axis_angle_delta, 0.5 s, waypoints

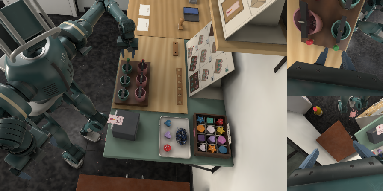R 357 -322 316, 0 0 -100, 0 100 0, 110. L 257 379 88, 0 0 -100, -90 -43 0, 44. Base. Camera 719 -362 1031, -23 49 -84, 88 48 4

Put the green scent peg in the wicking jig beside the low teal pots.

right position: 0.0 0.0 0.0; rotation: -0.92 -0.39 -0.07 0.1
left position: -1.7 7.0 7.9; rotation: 0.15 0.10 -0.98 0.7; gripper: 6.0
base: 0.0 0.0 0.0
